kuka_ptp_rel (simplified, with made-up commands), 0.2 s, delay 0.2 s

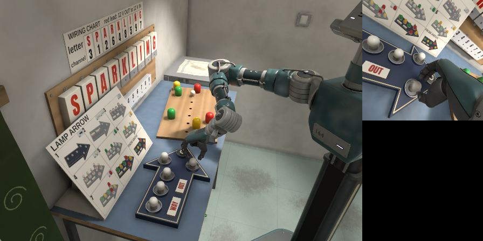R joints 77 63 -89 130 45 -103 117, 447 -259 78, 1 0 -100, 61 -79 1, 30, tips 7 26 123, 24 67 124, 5 73 126, -10 41 59, -21 40 53. Torso joints 702. Base. Camera 839 419 758, -37 -75 -55, -91 42 3

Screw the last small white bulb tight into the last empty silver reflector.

PTP_REL {A1 -0.74, A2 9.45, A3 0.95, A4 2.53, A5 -0.50, A6 4.78, A7 -5.07}
GRIP(40.7)
SET_thumb({thumb_x 1.1, thumb_y -0.1, thumb_z 0.0})
SET_middle({middle_x 0.5, middle_y -1.2, middle_z 0.1})
SET_ring({ring_x 0.1, ring_y 0.3, ring_z 1.1})
SET_little({little_x 0.9, little_y -0.4, little_z 0.7})
